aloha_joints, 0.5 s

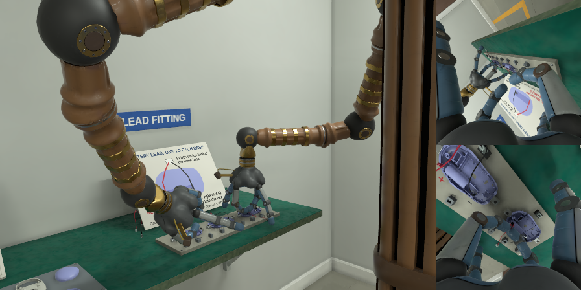R joints 47 31 -99 97 28 -89 143, 538 -50 880, 5 0 -100, 2 -100 0, 0, tips 0 -8 162, 116 0 177, 0 8 162, -115 0 177. L joints 80 73 -146 102 -15 23 50, 453 245 948, 24 -80 -54, -17 52 -84, 12, tips 0 16 163, 144 0 160, 0 -16 163, -146 0 158. Torso joints 598. Base. Camera -320 846 1302, 74 -66 -13, -67 -74 -4
[1.392, 1.283, -2.540, 1.782, -0.262, 0.400, 0.873, 0.06, 0.000, 0.016, 0.163, 0.144, 0.000, 0.160, 0.000, -0.016, 0.163, -0.146, 0.000, 0.158, 0.820, 0.540, -1.730, 1.694, 0.489, -1.561, 2.499, 0.00, 0.000, -0.008, 0.162, 0.116, 0.000, 0.177, 0.000, 0.008, 0.162, -0.115, 0.000, 0.177, 0.598, 0.000, 0.000, 0.000]

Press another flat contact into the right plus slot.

[1.394, 1.284, -2.541, 1.784, -0.262, 0.399, 0.873, 0.06, 0.000, 0.016, 0.163, 0.147, 0.000, 0.156, 0.000, -0.016, 0.163, -0.146, 0.000, 0.158, 0.821, 0.540, -1.728, 1.700, 0.490, -1.570, 2.499, 0.00, 0.000, -0.002, 0.158, 0.115, 0.000, 0.177, 0.000, -0.001, 0.156, -0.115, 0.000, 0.177, 0.598, 0.000, 0.000, 0.000]
